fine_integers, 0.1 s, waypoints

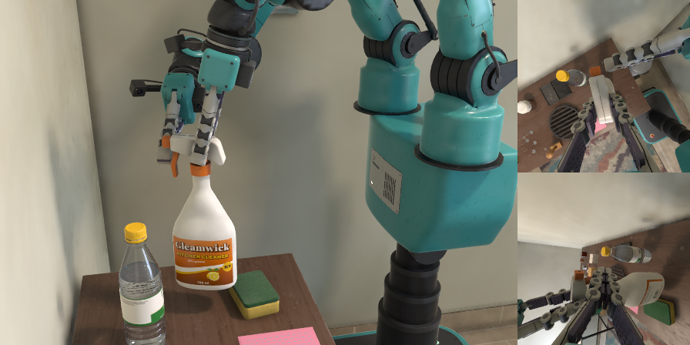R 615 248 277, 26 87 -43, -12 -41 -90, 0. L 558 301 302, 25 -7 -97, -29 -96 0, 23. Camera 632 1130 616, -18 -90 -39, -98 19 0
61467,24764,27731,-19938,2932,-1854,0,55836,30066,30154,30458,-4556,4003,2306

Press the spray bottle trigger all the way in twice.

62203,27739,26327,-20029,2898,-1794,0,55849,29976,30367,30440,-4473,4043,0
